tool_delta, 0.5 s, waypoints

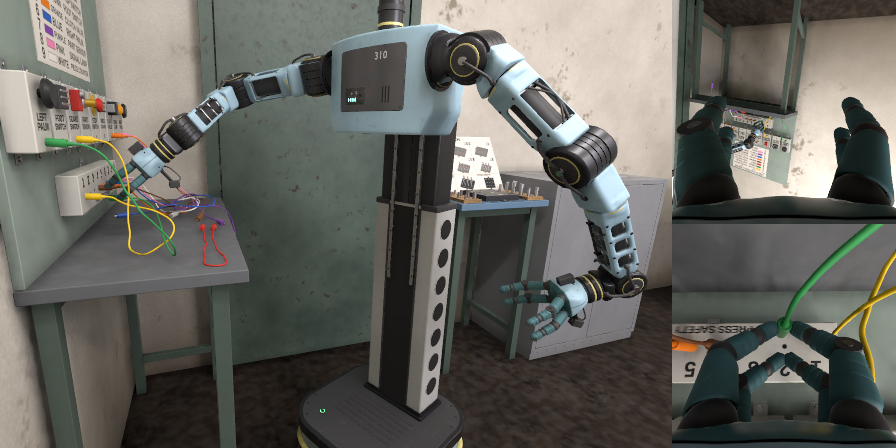R -539 156 937, -72 64 -26, 34 0 -94, 9, tips 19 -12 129, 19 13 130, -19 6 127, -19 -5 127. L 415 377 777, -92 39 3, 2 12 -99, 112, tips 19 66 131, 19 -66 131, -19 -66 131, -19 66 131. Base. Camera 1101, 1 24 97, 100 -2 0

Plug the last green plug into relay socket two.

R483502503490494491491t500510496i502484494m500492496r500508497 Lt500500500r500500500 B500500500
